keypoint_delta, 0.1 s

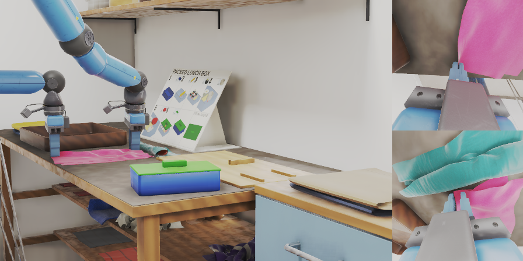R -206 326 2077, -5 99 13, 31 14 -94, 16. L -449 326 1994, -3 100 7, 32 7 -95, 2. Base. Camera 344, 0 13 99, 100 1 0

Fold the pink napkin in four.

R502500495491492525495502511 L500500500499500504501500496 B500500500
